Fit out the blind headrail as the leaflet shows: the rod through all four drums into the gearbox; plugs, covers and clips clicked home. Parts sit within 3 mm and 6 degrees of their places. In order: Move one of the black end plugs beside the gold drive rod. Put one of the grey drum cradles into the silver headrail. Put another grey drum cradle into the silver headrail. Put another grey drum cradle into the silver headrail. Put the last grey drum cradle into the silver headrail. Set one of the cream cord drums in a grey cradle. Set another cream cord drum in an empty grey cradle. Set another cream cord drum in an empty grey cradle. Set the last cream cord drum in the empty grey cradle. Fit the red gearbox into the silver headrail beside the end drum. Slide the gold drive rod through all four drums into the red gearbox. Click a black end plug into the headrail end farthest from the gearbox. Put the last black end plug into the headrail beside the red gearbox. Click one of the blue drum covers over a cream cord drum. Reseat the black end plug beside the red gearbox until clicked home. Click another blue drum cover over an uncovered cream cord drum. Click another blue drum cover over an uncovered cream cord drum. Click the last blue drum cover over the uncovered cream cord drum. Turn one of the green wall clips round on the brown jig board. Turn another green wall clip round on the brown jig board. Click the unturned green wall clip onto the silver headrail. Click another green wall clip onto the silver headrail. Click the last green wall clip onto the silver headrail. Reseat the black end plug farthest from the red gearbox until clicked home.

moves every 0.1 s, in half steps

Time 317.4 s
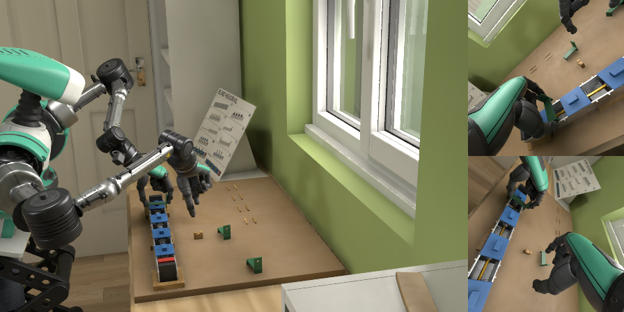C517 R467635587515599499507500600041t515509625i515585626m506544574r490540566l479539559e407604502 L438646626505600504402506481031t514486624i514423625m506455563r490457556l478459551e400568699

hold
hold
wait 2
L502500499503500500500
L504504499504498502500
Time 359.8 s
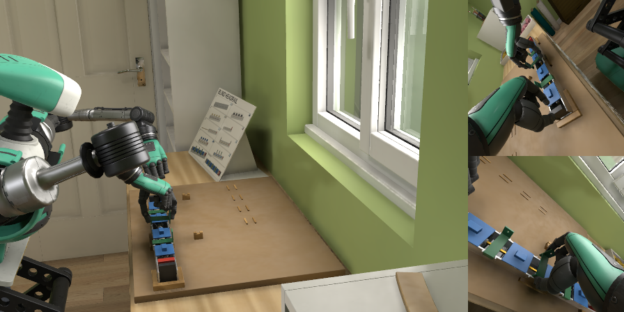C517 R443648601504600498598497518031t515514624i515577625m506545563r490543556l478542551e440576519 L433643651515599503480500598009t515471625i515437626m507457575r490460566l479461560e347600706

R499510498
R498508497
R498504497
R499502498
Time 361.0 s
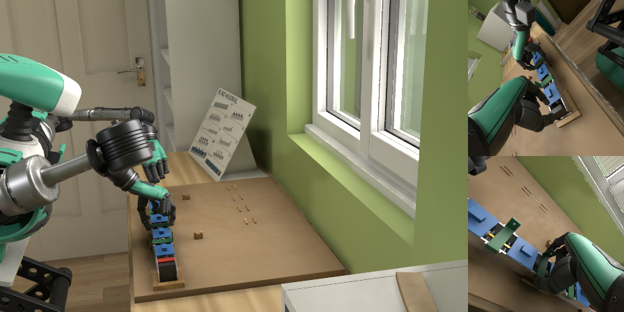C517 R442653601513599489598490519031t514514624i515577625m506545563r490543556l478542551e440576527 L432643651515599503480500598009t515471625i515437626m507457575r490460566l479461560e347600706

hold
hold
R500502500
hold
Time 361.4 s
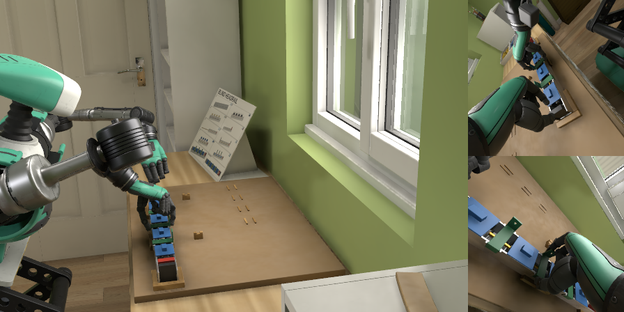C517 R442653601513598488598489519031t514514624i515577625m506545563r490543556l478542551e440576528 L432643651515599503480500598009t515471625i515437626m507457575r490460566l479461560e347600706

hold
hold
hold
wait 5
R500510500
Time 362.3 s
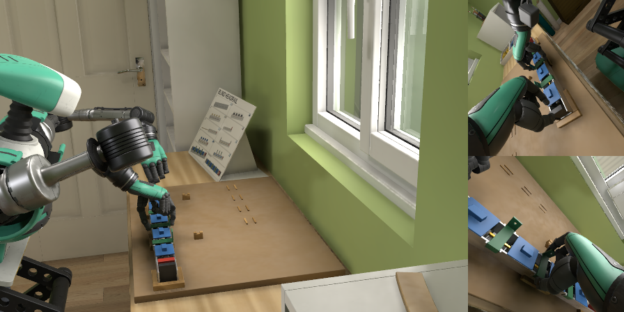C517 R442653601513598488598489519031t514514624i515577625m506545563r490543556l478542551e440576528 L432643651515599503480500598009t515471625i515437626m507457575r490460566l479461560e347600706

R500518500
R499524498t504521497
R499528498
R502528499t503521497i502479496 L503502500
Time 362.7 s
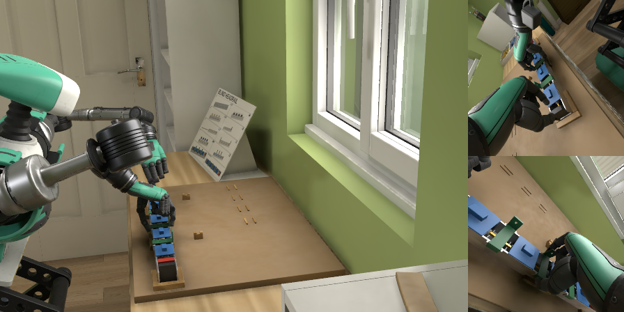C517 R442654601515598488597488519031t513515624i515577625m506545562r490543556l478542551e440577529 L432643651515599503480500598009t515471625i515437626m507457575r490460566l479461560e347599706

R502524499
R502514499
R502502499e497494500
R502496499
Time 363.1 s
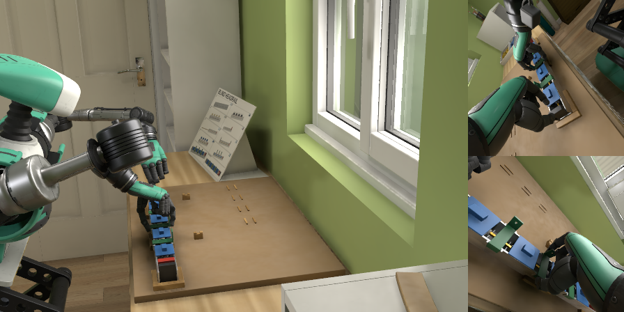C517 R442653601514598488598489519031t513514624i514577625m506545562r490543556l478542551e440576529 L432643651515599503480500598009t515471625i515437626m507457575r490460566l479461560e347600706

R500494500
R499494498
hold
hold
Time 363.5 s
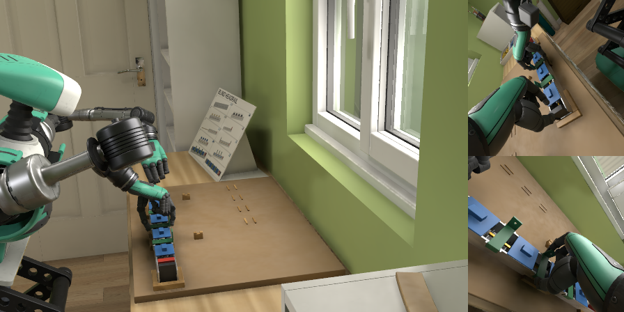C517 R442653601513598488598489519032t514514624i515576625m506545562r490543556l478542551e440576528 L433643651515599503480500598009t515471625i515437626m507457575r490460566l479461560e347599706

hold
hold
R500500500 L501504502i500499500
R500504500 L501508504501502502500
R500506500 L500518503
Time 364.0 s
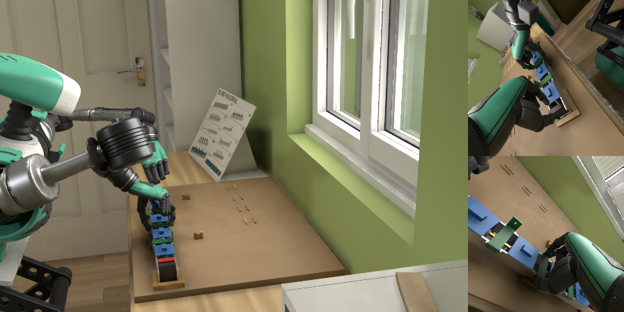C517 R442653601513598488598489519032t514514624i515576625m506545562r490543556l478542551e440576528 L433644651514599503481500598009t515471625i515436626m507457575r490460566l479461560e347599706

R500506500 L500526500
L500526500
L500524500
R499506498 L500518500
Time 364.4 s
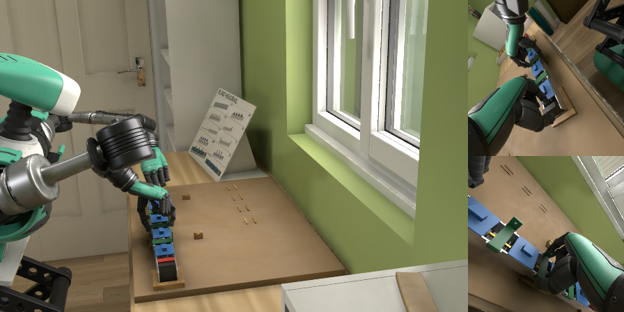C517 R442653601513598488598489519032t514514624i515576625m506545562r490543556l478542551e440576528 L433650651514599503481500598009t515471625i515436626m507457575r490460566l479461560e347600706

L500510500
L500504500
Rt501521497
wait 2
Lt500494500i500506500
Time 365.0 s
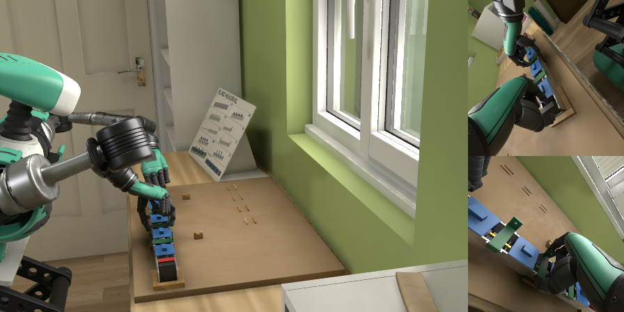C517 R442653601513598488598489519032t513514624i515576625m506545562r490543556l478542551e440576529 L433651651514599503481500598009t515471625i515436626m507457575r490460566l479461560e347600706

L503500500
Lt500494500i501506500
Lt500494500i500502500
Lt500494499
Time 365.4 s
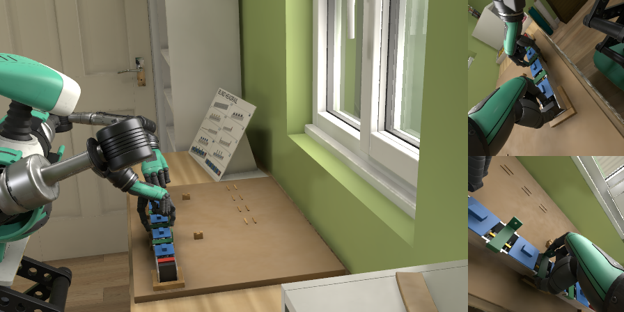C517 R442653601513598488598489519032t513514624i515576625m506545562r490543556l478542551e440576529 L433651651514599503481500598001t515465625i516440626m507457575r490460566l479461560e347600706

Lt500494498i501508498m500500499l500500499
Lt501489496i502514495m500500497r500500497l500500498
Lt502485494i504519493l501500497
L500498500i503518493m500500497r500500497
L500494500m500500497r500500497l501499497
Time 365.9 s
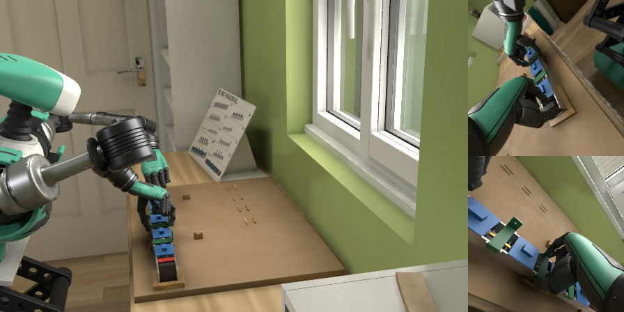C517 R442653601513598488598489519032t513514624i515576625m506545562r490543556l478542551e440576529 L433651651514599503481500598000t516463624i517442626m507457572r490460563l479461557e347600706

Lm500500497r500500497
L500492500m500500497r500500497l500500498
Lm500500497r500500497l500500498
hold
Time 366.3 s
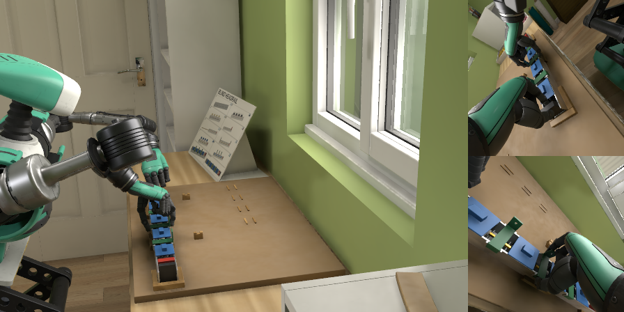C517 R442653602513598488598489519032t513514624i515576625m506545562r490543556l478542551e440576529 L433650651514599503481500598000t515464624i516442626m507456568r490460560l479461554e347600706

Lm500500497r500499498l500499498
hold
Lm500500497r500499498l500499498
hold
